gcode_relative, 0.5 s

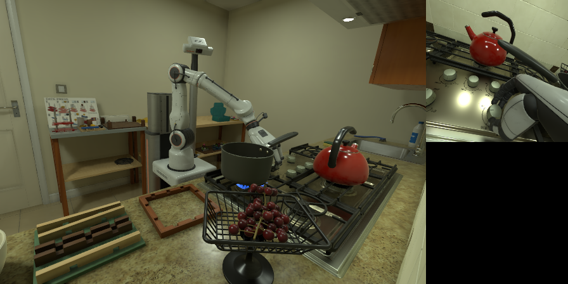R 534 206 955, 7 26 -96, 97 -24 1, 32, tips 21 42 175, 34 95 177, 8 96 177, -14 60 80, -31 59 72. Base. Camera 1023 -616 1296, -72 64 -26, 65 75 6

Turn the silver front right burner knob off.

G91 G1 X-1.1 Y1.7 Z-0.2 A0.3 B-0.2 C-27.9 S17.0
M100 (thumb) 1.2 11.1 -5.1
M100 (index) -0.7 -5.4 -1.9
M100 (middle) 0.0 -3.7 -1.7
